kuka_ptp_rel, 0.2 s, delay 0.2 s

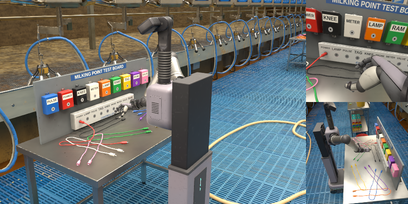R joints 135 44 5 131 -29 45 16, 481 -133 893, 36 61 -70, 93 -31 21, 29, tips 13 11 105, 13 68 105, 5 36 62, -8 34 55. Torso joints 739. Base. Camera -728 1193 1530, 55 -78 -30, -82 -58 0

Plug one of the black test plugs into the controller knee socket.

PTP_REL {A1 1.18, A2 8.94, A3 2.40, A4 -6.32, A5 -20.55, A6 -11.39, A7 14.29}
